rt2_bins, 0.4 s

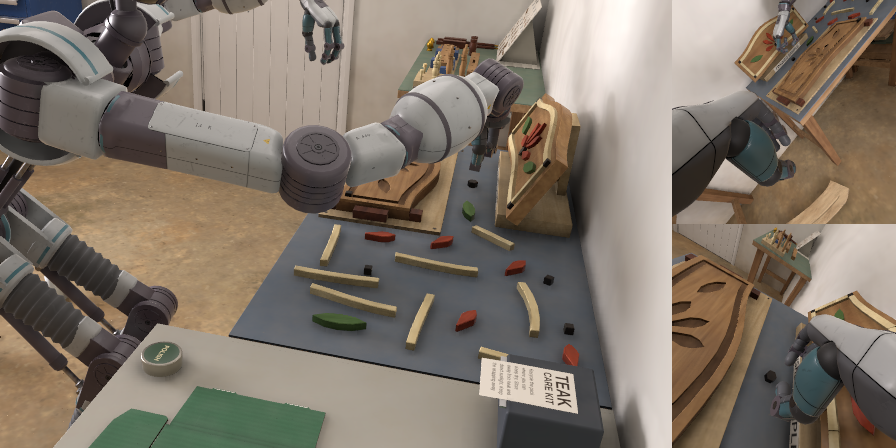R 892 228 60, -1 4 -100, 26 96 4, 17, tips 24 31 133, 26 84 135, 8 54 93. L 452 684 175, 0 0 -100, -86 51 0, 26, tips 22 -35 153, 30 -81 154, 6 -81 154. Camera 721 -1272 609, -9 89 -44, 99 12 6

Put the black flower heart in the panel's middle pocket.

0 130 129 118 128 128 129 218 128 128 128 128 128 128 128 128 128 128 128 128 128 128 128 200 128 128 128 128 128 128 128 128 128
